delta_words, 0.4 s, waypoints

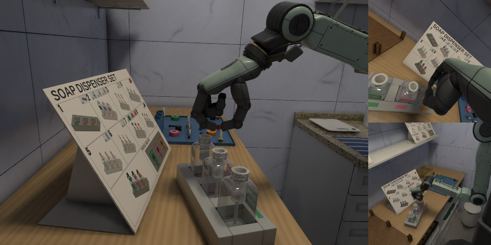R 79 176 543, -1 100 1, -100 -1 8, 0, tips 22 41 128, 25 67 130, 8 53 80, -13 50 71. Base. Camera 341, 1 28 96, 100 -4 0

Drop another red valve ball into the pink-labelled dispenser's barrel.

R down 26 near 36 ccw 5 open 1t501503499i501497499m500500500r500499501 B500500500
